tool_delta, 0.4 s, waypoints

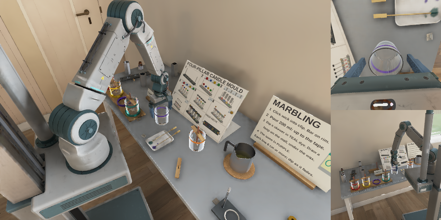R -40 709 817, 0 100 -1, -81 0 -58, 110. Base. Camera 784, -2 65 76, 100 2 0

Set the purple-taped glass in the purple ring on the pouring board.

R500500502500500500463 B500500500
